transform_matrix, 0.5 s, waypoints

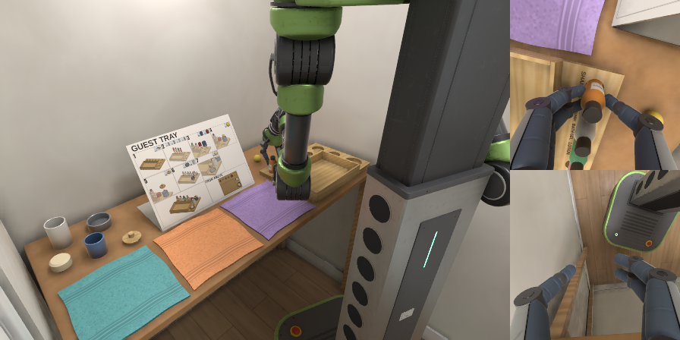R 167 -297 -13, 0 0 -100, -34 94 0, 55, tips 0 -37 146, 12 36 147, -12 36 147. L 508 84 60, -2 0 -100, 87 49 -2, 23, tips 0 20 145, 12 -21 146, -12 -19 146. Base. Camera -519 574 677, 81 -32 -50, -38 -93 -2
right matrix: -0.939 -0.344 -0.001 0.167 -0.344 0.939 0.002 -0.297 0.000 0.002 -1.000 -0.013; gripper: 0.055; thumb: 0.000 -0.037 0.146; index: 0.012 0.036 0.147; middle: -0.012 0.036 0.147
left matrix: -0.491 0.871 -0.022 0.508 0.871 0.491 0.000 0.084 0.010 -0.019 -1.000 0.060; gripper: 0.023; thumb: 0.000 0.020 0.145; index: 0.012 -0.021 0.146; middle: -0.012 -0.019 0.146
base: 0.000 0.000 0.000

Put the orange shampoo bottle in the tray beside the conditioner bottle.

right matrix: -0.939 -0.344 0.000 0.168 -0.344 0.939 0.001 -0.297 0.000 0.001 -1.000 -0.013; index: 0.012 0.036 0.146; middle: -0.012 0.036 0.146
left matrix: -0.491 0.871 -0.023 0.508 0.871 0.491 0.000 0.084 0.011 -0.020 -1.000 0.060; gripper: 0.032; thumb: 0.000 0.025 0.145; index: 0.012 -0.026 0.146; middle: -0.012 -0.024 0.146
